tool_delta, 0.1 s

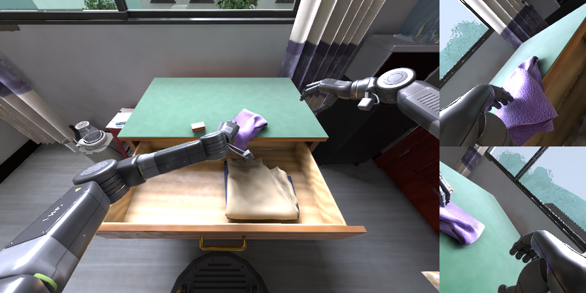R 362 340 513, -22 91 35, -66 -40 64, 54, tips 15 13 124, 21 81 125, 4 81 125, -13 82 121, -27 84 110. L 48 461 431, 4 92 39, -41 37 -83, 91, tips 15 6 125, 21 -99 125, 4 -100 125, -13 -100 122, -28 -98 105. Base. Head 0 39. Camera 630, 0 76 65, 100 0 0

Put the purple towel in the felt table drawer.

R500500500500500500501t500500500i500500500m500500500r500499500l500500500 L501502510513500498495t500495501i500503500m500501500r500505500l499502501 B500500500
